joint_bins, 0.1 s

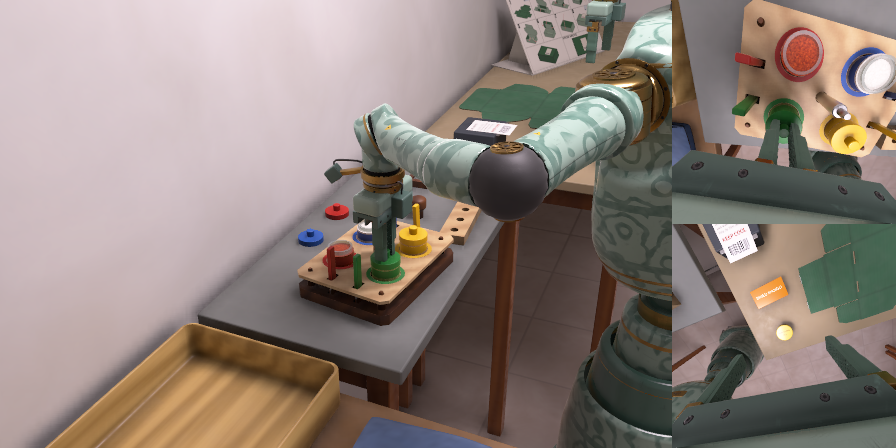R joints 149 79 -125 117 146 -123 70, 382 -400 224, 0 -1 -100, 14 -99 1, 110. L joints 92 98 -90 122 119 -102 64, 334 463 94, 0 0 -100, 14 -99 0, 14. Torso joints 310. Base. Camera -338 1256 705, 62 -63 -47, -73 -68 -5

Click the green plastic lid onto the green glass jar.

128 128 128 128 128 128 128 255 127 128 127 128 127 129 128 15 128 128 128 128
